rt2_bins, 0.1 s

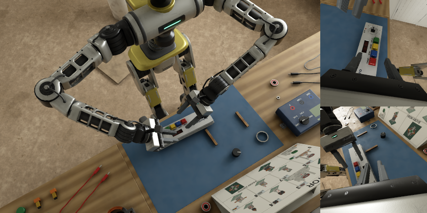R 430 -201 982, 26 72 -64, 94 -34 0, 22. L 364 -111 921, -6 -71 -71, -100 8 0, 65. Base. Camera 767 -363 1958, -43 17 -89, 51 86 -9

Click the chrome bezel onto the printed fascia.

0 131 126 128 128 128 128 203 138 139 131 126 128 143 104 128 128 128
